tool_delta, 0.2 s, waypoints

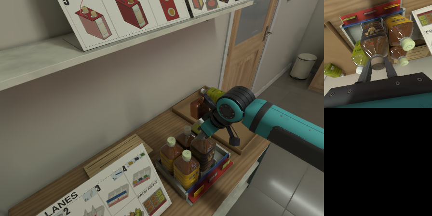R 129 515 458, -26 91 33, -78 0 -63, 33. Camera 769, -4 63 78, 100 7 0

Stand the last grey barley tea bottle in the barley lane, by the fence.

R518500537500499500492
